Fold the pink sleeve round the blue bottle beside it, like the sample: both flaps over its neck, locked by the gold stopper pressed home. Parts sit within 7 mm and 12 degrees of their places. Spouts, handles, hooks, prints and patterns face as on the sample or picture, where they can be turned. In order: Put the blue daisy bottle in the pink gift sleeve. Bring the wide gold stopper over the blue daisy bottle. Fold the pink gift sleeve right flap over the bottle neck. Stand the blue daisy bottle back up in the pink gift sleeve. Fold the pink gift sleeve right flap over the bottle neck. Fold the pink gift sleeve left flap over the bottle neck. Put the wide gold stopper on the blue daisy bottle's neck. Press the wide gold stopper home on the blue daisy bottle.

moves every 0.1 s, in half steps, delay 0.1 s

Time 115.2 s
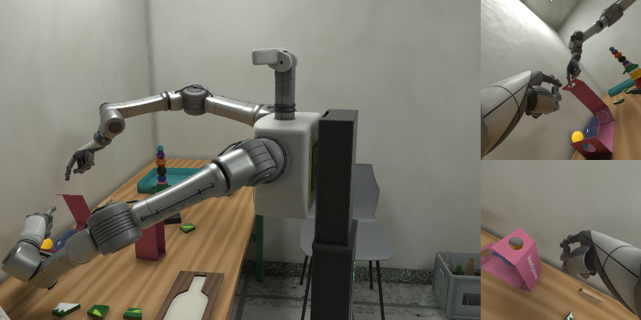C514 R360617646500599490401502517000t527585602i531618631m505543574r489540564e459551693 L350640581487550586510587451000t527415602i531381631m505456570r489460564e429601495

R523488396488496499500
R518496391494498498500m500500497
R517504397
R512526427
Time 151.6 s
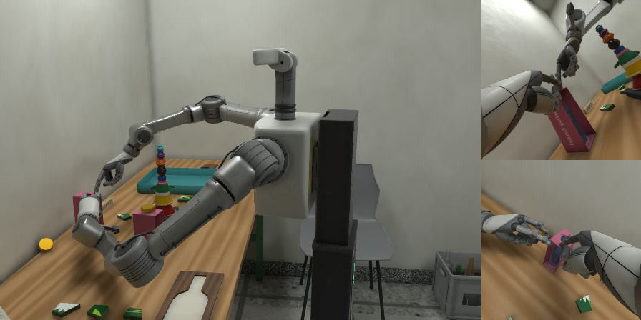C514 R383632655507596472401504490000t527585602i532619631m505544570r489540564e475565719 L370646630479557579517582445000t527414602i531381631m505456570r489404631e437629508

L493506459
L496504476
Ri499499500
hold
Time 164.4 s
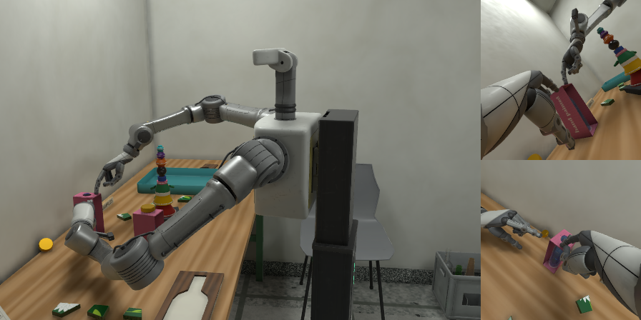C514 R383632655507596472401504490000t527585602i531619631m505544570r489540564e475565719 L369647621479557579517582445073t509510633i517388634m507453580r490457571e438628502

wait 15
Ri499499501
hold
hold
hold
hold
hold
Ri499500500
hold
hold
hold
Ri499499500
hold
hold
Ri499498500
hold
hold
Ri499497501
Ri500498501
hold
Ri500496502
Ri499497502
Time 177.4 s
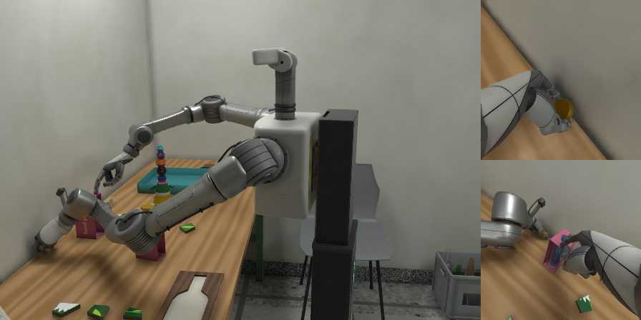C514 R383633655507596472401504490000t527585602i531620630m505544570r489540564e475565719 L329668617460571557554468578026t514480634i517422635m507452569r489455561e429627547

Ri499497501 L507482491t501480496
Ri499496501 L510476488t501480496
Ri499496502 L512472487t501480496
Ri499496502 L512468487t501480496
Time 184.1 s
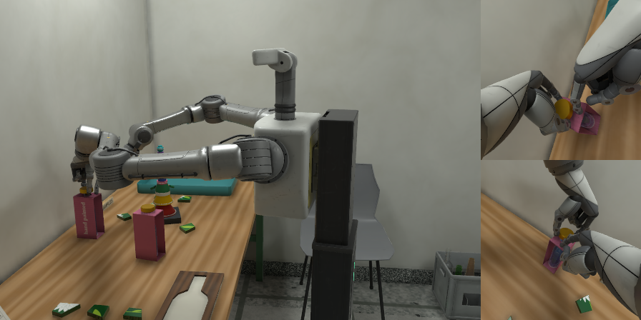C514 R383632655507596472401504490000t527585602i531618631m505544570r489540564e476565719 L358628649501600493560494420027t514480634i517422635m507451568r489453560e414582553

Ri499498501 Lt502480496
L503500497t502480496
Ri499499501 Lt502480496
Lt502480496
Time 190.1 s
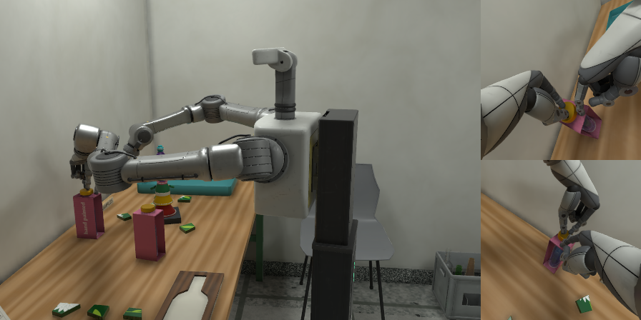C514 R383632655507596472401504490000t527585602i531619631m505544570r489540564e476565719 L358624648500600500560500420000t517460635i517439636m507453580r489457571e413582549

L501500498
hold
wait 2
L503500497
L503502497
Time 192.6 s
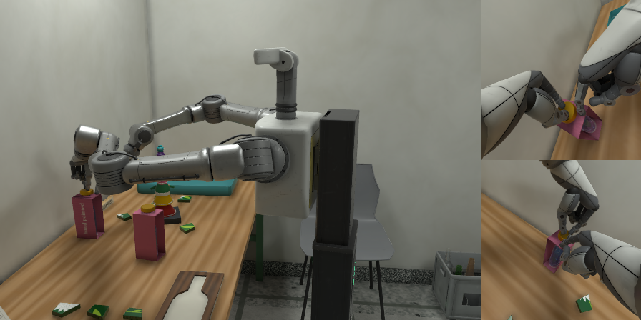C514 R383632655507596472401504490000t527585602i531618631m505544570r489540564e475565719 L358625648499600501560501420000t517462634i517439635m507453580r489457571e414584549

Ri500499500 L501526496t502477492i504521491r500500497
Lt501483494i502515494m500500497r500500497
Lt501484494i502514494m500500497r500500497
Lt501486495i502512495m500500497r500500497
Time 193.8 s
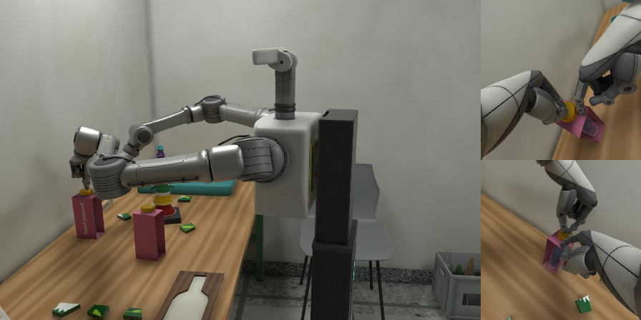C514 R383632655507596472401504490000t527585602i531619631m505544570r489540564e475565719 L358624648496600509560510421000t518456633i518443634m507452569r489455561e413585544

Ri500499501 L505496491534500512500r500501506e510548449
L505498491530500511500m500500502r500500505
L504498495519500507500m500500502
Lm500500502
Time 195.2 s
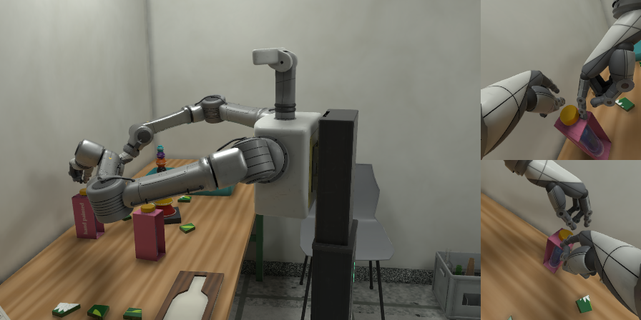C514 R383632655507596472401504490000t527585602i531619631m505544570r489540564e475565719 L358623647487594532558533426009t524423623i519377629m503418632r487444614e416596532

Ri500499500 Lt502492493i504490491r498443474
Ri500498501 Lt500501501i501502502m503495495
Lt499506502i494524519m500522515r500505504
Lt497520498i490556528m500573521r502553524
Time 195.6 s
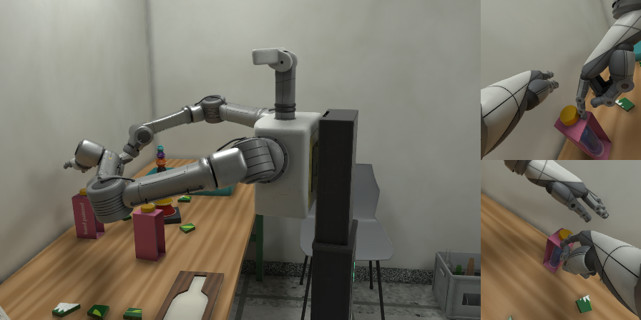C514 R383633655507596472401504490000t527585602i531619630m505544570r489540564e475565719 L358623647487594532558533426039t529399605i528350611m504337613r481345607e416596532

Lt495539488i492581518m501605485r506598502
Lt495543483i498566505m503583454r508594458
Lt497528482i501542496m501537454r506551447
Ri499498501 Li501518496
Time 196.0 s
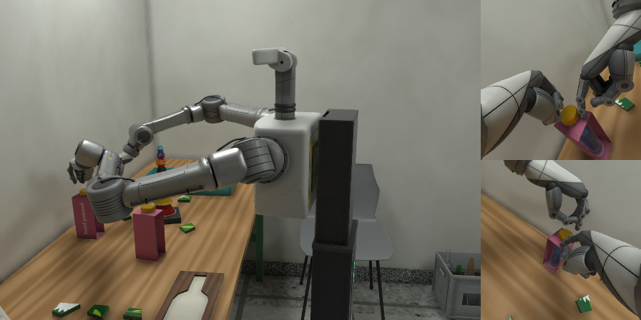C514 R383633655507596472401504490000t527585602i531619631m505544570r489540564e475565719 L358623647487594532558533426000t524438600i517429639m505446606r487445608e416597532

Lt499506496m501502492r500502492
Lt500504498i500503500m500501497r500500494
L502502499i500502500m500500496
L504510499m500499498
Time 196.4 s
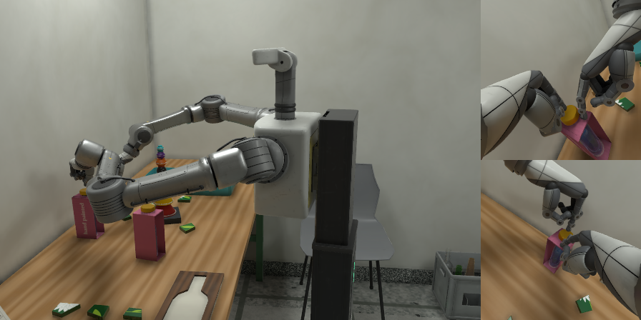C514 R383632655507596472401504490000t527585602i531619631m505544570r489540564e475565719 L358623647487594532558533426000t523451587i518447635m507454583r489457575e416597532

L504512499
L502510499
L502508499
L502508501
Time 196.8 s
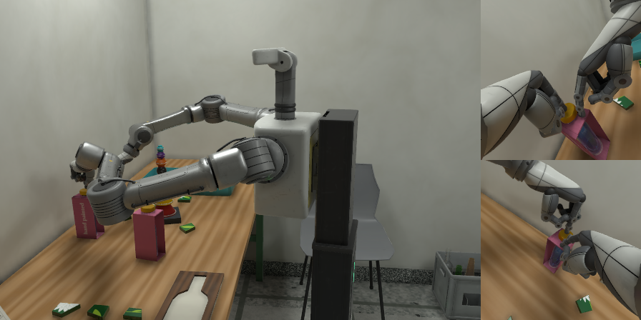C514 R383632655507596472401504490000t527585602i531619631m505544570r489540564e475565719 L358625647487594532558533426000t523452587i519448635m507453581r490457572e416598532

L502506501
L502508499
L502512499
L501516498
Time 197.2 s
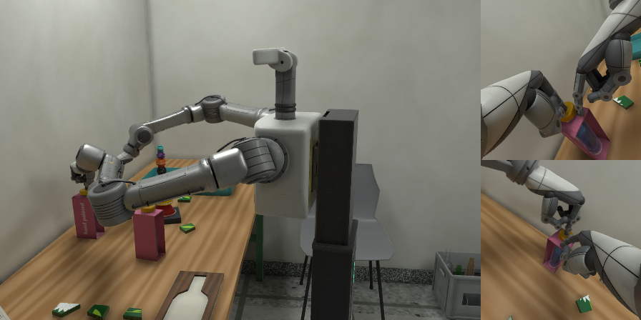C514 R383632655507596472401504490000t527585602i531619631m505544570r489540564e475565719 L359626647487594532558533426000t523452587i519448635m507453581r490457572e417599532

L501518498
hold
hold
L500520500
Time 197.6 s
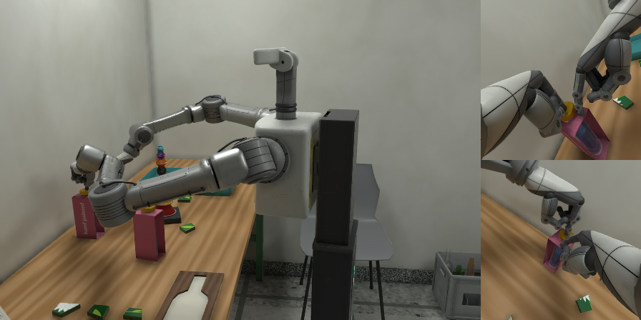C514 R383632655507596472401504490000t527585602i531618631m505544570r489540564e475565719 L359626647486594533558534426000t523452587i518448635m507453581r490457572e417600532

L500522500
L498526499
L498528499i500501500
L498528499i500501500
L498530499
hold
Ri501499501
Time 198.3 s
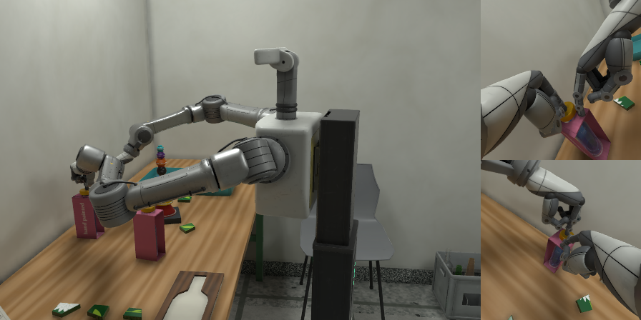C514 R383632655507596472401504490000t527585602i531618631m505544570r489540564e475565719 L358626647486593533558535426000t523452587i519448634m507453581r490457572e417600532

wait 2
L501522498i500501500
Ri500498500 L501514498
L501506498
Ri499501499 L503494497
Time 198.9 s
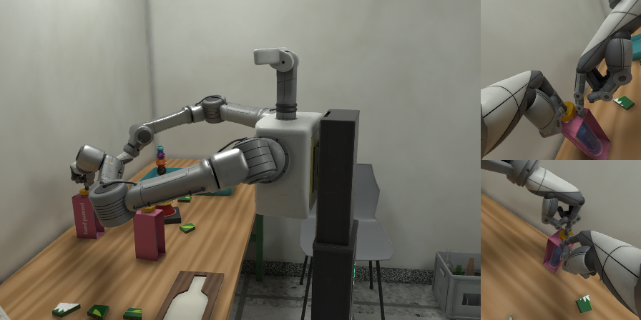C514 R383632655507596472401504490000t527585602i532618632m505544570r489540564e475565719 L358626647486594533558534426000t523452587i519449634m507453581r490457572e417600532

Ri499501499 L503476497
L503456497i500499500
Ri499499500 L504442499
Ri499498501 L504440499
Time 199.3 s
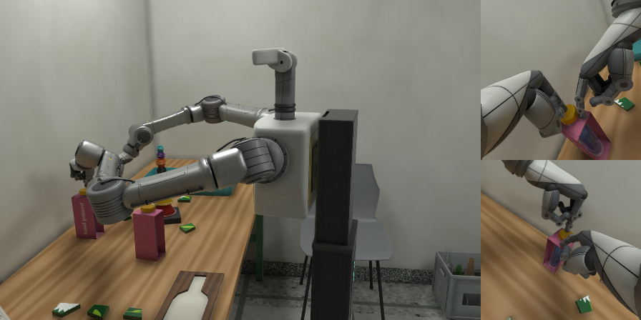C514 R383633655507596472401504490000t527585602i532619630m505544570r489540564e475565719 L358622647487594532558533426000t523452587i519450634m507453581r490457572e416597532

Ri499498501 L502450499
Ri499498501 L502464499
L501480498
hold
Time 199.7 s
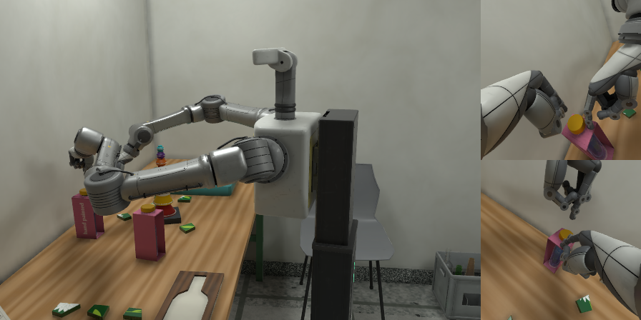C514 R383632655507596472401504490000t527585602i531619631m505544570r489540564e475565719 L359612647487594532558533426000t522453587i519451634m507453581r490457572e415591532

L502498499
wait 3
Lt500499502i499495501
Lt498501518i497480505
Ri500499501 Lt493518540i497463505
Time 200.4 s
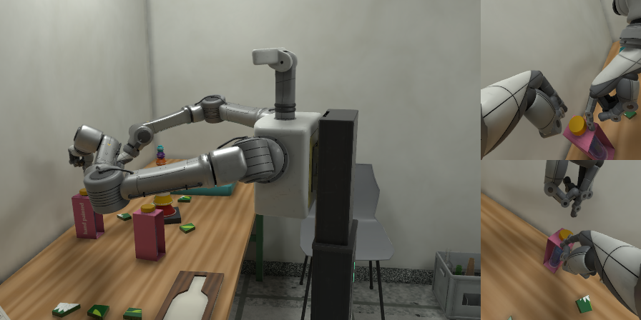C514 R383632655507596472401504490000t527585602i531618631m505544570r489540564e475565719 L359611647487594532558533426000t522453587i519451634m507453581r490457572e415590532

Lt488547543i497453501
Lt489551526i500456496
Ri499499501 Lt493537505
Lt498516498
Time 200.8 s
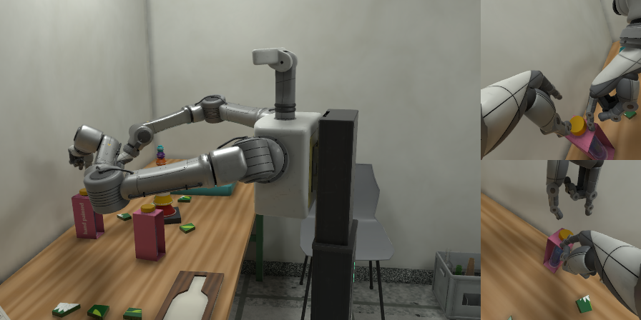C514 R383632655507596472401504490000t527585602i531619631m505544570r489540564e475565719 L359611647487594532558533426049t511494635i516403638m507453581r490457572e415590532

Ri499500500 Lt499507498
Ri499498500
Ri499499500 L502502501498500499500t501495501i500504501
L501508502493500496500t502490501i500508501
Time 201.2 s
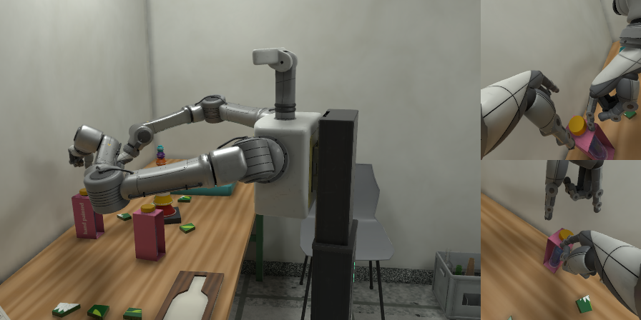C514 R383632655507596472401504490000t527585602i531619631m505544570r489540564e475565719 L359611647487594532558533426073t509510633i516388634m507453581r490457572e415590532

L499514502487500494500t502488501i500510501
L499518504485500494500t502490500i500506499
L500520506483500493500t502491500
L500524506481500493500t502490500i500500498e495476538
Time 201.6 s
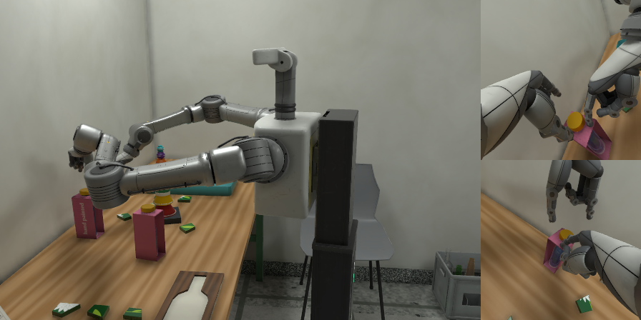C514 R383632655507596472401504490000t527585602i531619631m505544570r489540564e475565719 L358614647491597524559525423053t511497634i516402638m507453581r490457572e414588536

L498522506479500494500t502491500i500503499
L498522506479500492500t501497500i500507500
L500524506481500493500t501497500i500510500
L501524504485500494500t500496500i500503500m500500499r500500499
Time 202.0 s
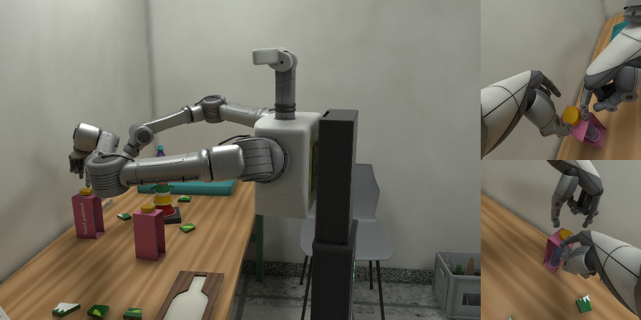C514 R383632655507596472401504490000t527585602i531619631m505544570r489540564e475565719 L358620648496599510560510421041t512487634i517406636m507453581r490457572e413583543

L501520502488500497500t501482498i501514499m500500497r500500497
L502514501492500498500t500501500i500501500m500500499r499500500
L502512501t500498499i500507499
Ri500499500 L501514498t499508501i499496500m500500502r500500501
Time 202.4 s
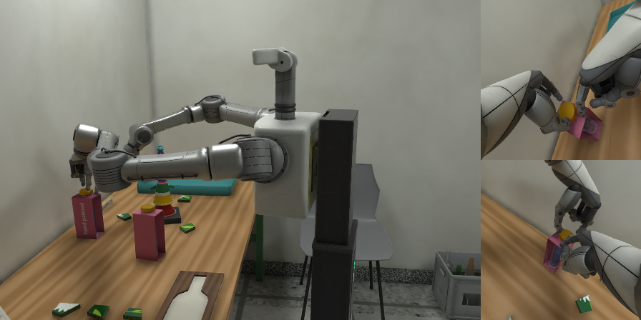C514 R383632655507596472401504490000t527585602i531619631m505544570r489540564e475565719 L358624649500600501560501420026t514477634i517417635m507453579r489457570e413582549

L501514496t499504500
L502512499
Ri499499500 L502510499
L502510499
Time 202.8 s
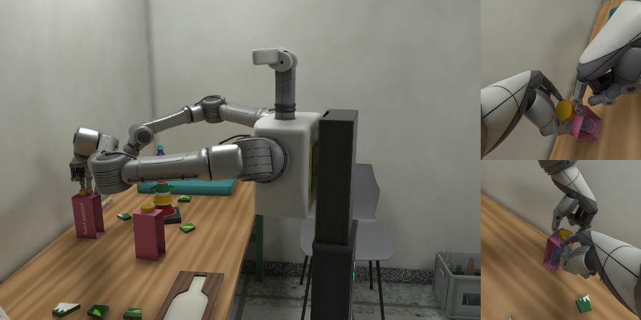C514 R383633655507596472401504490000t527585602i531619631m505544570r489540564e475565719 L358627649500600500560500420034t513484634i516414635m507453580r489457571e414584549

L502506499
L502502499
Ri499498501
hold
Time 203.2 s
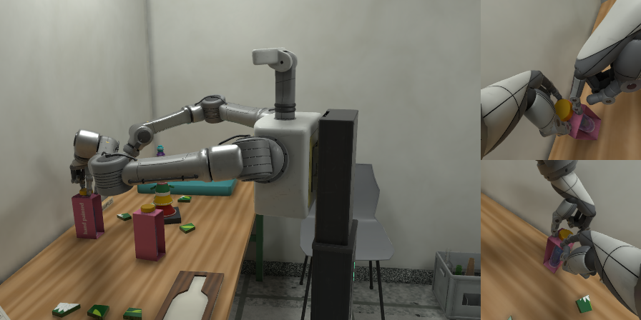C514 R383632655507596472401504490000t527585602i531619631m505544570r489540564e475565719 L358629649500600500560500420035t513485634i516414635m507453580r489457571e414585549

hold
Lt501496500i500504500
L502500499t501495500i500505500
Li500505500
Lt500497500i500505500
Li500505500
Lt500501500i500501500
Lt500493499i501508498m500500498r500500499
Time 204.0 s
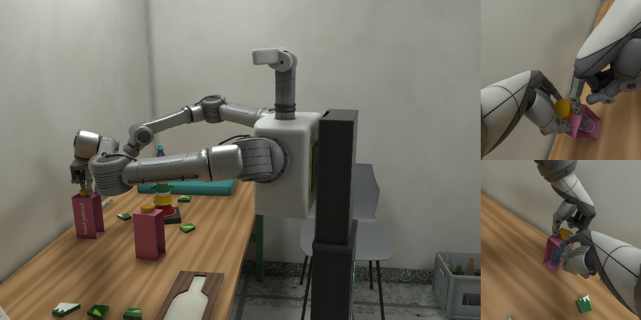C514 R383632655507596472401504490000t527585602i531619631m505544570r489540564e475565719 L358630649500600500560500420028t513481634i516420636m507453580r489457571e414585549

Lt501485498i502515497m500500496r500500497
Ri500499501 Lt501480496i502519496r500500497
Lt501480496m500500497r500500497
Lt502479496i502520496m500500497r500500497
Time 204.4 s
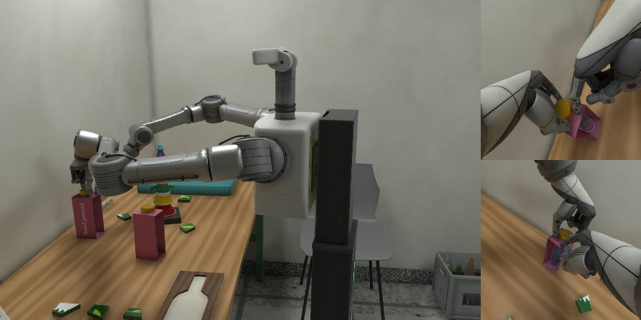C514 R383632655507596472401504490000t527585602i531619631m505544570r489540564e475565719 L358630649500600500560500420026t514480634i517422635m507453577r489457569e414585549

Lt501480496i502520495m500500497r500500497
Lt501479496m500500497r500499497
Lt501479496m500500497r500499497
Lt501479495m500500497r500499497
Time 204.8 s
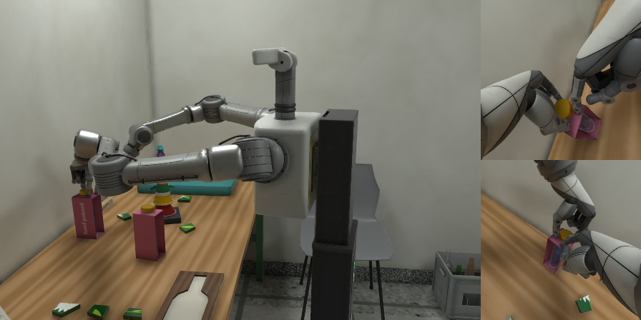C514 R383632655507596472401504490000t527585602i531619631m505544570r489540564e476565719 L358630649500600500560500420026t514480634i516422635m507453573r489456565e414585549

Lt501479495m500500497r500499497
Lt501479495m500500497
Lt501479496m500499498r500499499
Lt501479496r500498499
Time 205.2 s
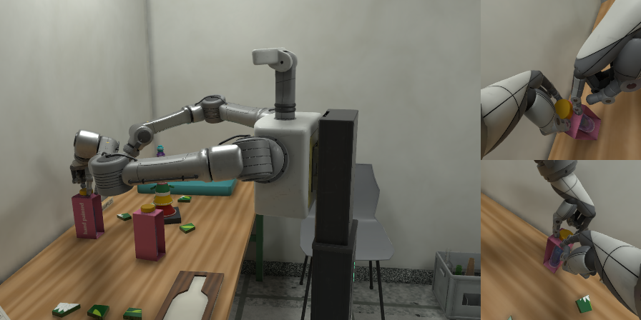C514 R383632655507596472401504490000t527585602i531619631m505544570r489540564e476565719 L358630649500600500560500420026t514480634i516422635m507453569r489455561e414585549

L503496497t501479496m500499499
Ri499500500 L503492497t501479496
L501492498t501479495
L501494498t501479495
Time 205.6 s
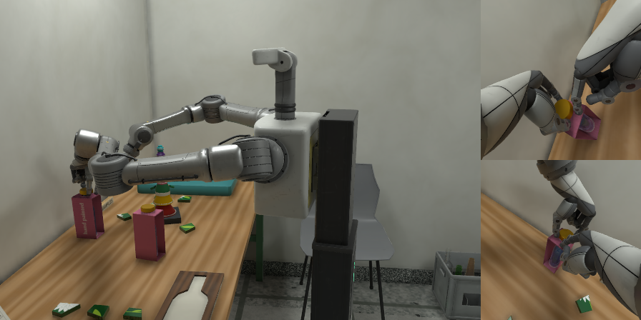C514 R383632655507596472401504490000t527585602i531619631m505544570r489540564e476565719 L358629649500600500560500420027t514480634i516422635m507451568r489453560e414585549

L502496499t501479496
Ri499499500 Lt501479496
Lt501479496
Lt501479495
L502496499t501479495
L502494499t501479496
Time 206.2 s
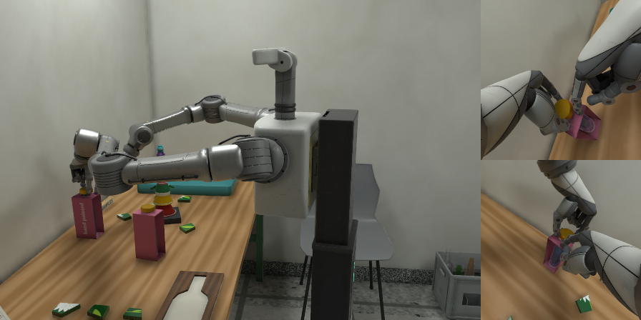C514 R383632655507596472401504490000t527585602i531619631m505544570r489540564e475565719 L358628649500600500560500420027t514480634i516422635m507451568r489453560e414584549

L502490499t501479496
L502486499t501479496
Ri499498500 L501482498t501479495
L501480496t501479495
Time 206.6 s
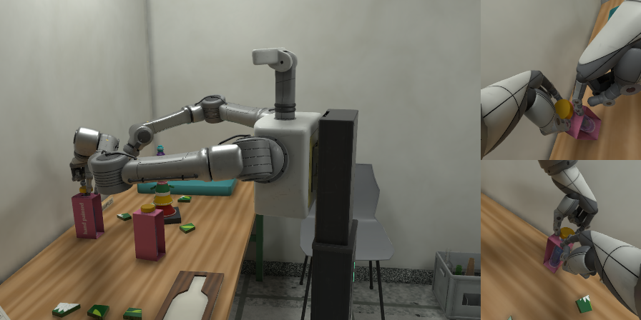C514 R383632655507596472401504490000t527585602i531619631m505544570r489540564e475565719 L358627649500600500560500420027t514480634i516422635m507451568r489453560e414583549

L503480497t501479496
L502480499t501479496
L502482499t501479496
L502484499t501479495
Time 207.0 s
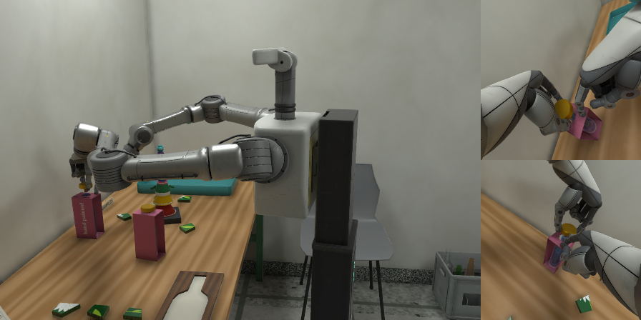C514 R383633655507596472401504490000t527585602i531619630m505544570r489540564e475565719 L358623649500600501560500420027t514480634i516422635m507451568r489453560e413581549

Ri500498501 L502488499t501479495
Lt501479496
Ri500498502 Lt501479496
Ri499496502 Lt501479496
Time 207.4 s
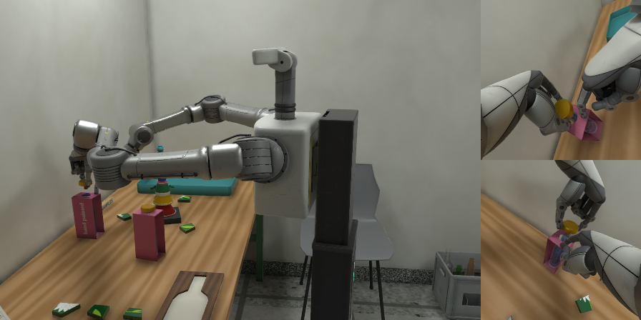C514 R383633655507596472401504490000t527585602i531619630m505544570r489540564e475565719 L358621649500600500560500420027t514480634i516422635m507451568r489453560e413580550

Ri499497501 Lt501479495
L502500499t501479495
L502506499t501479496
Ri499499501 L501510496t501479496
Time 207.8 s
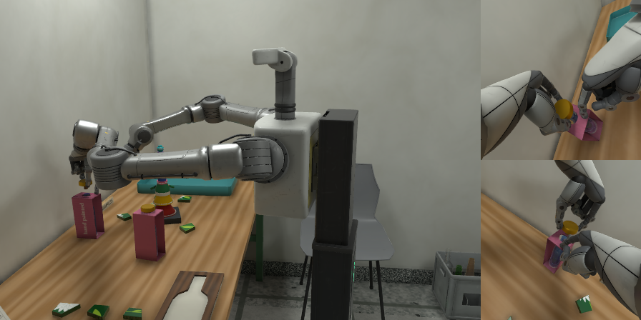C514 R383632655507596472401504490000t527585602i531618631m505544570r489540564e475565719 L358621649500600500560500420027t514480634i516422635m507451568r489453560e413580550

L501514496t501479496
L502516499t501479495
L502514499t501479495
Ri500499500 L502510499t501479496
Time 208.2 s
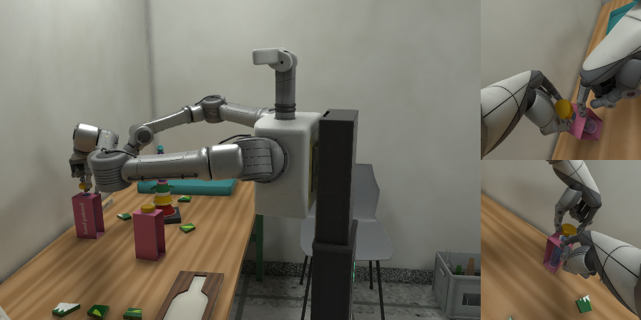C514 R383632655507596472401504490000t527585602i531618632m505544570r489540564e476565719 L358624649500600500560500420027t514480634i516422635m507451568r489453560e413582549

L502510499t501479496
L502510499t501479496
L502510499t501479495
L502510499t501479495e500500508
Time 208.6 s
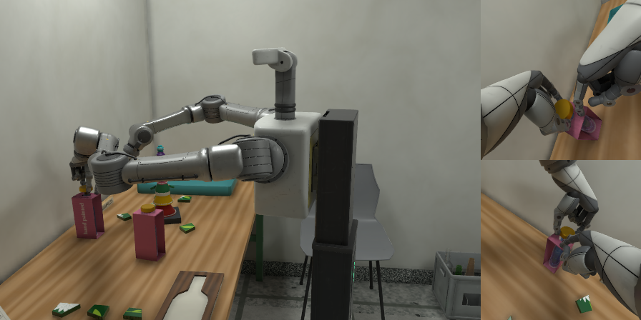C514 R383632655507596472401504490000t527585602i531618631m505544570r489540564e476565719 L358627649500600500560500420027t514480634i516422635m507451568r489453560e414584549

L502508499t501479496
Ri499500500 L501504498t501479496
Lt501479496
Lt501479495
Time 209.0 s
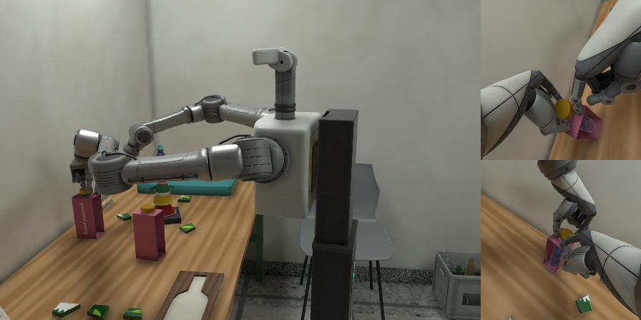C514 R383632655507596472401504490000t527585602i531618631m505544570r489540564e476565719 L358629649500600500560500420027t514480634i516422635m507451568r489453560e414584549

Lt501479495
Lt501479495
Lt500485497i502514497
L503498497t500489498i501510498
Lt500492499i501508499
